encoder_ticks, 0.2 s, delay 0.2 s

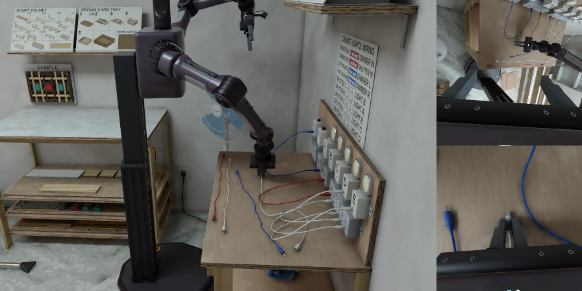R joints 72 38 -123 81 -19 13 -129, 470 -109 876, 6 54 -84, 99 -10 0, 11. L joints 160 55 -137 97 -77 58 129, 460 261 1407, 6 -49 -87, -7 -87 49, 110. Torso joints 910. Base. Camera 204 -1640 1622, 4 93 -37, 100 -5 -1
2865,2481,651,2971,1831,2197,581,11,3867,2678,485,3154,1176,2707,3513,110,910,0,0,2048

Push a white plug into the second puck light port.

2906,2523,654,3032,1804,2187,589,0,3869,2679,486,3156,1176,2707,3514,110,910,0,0,2048
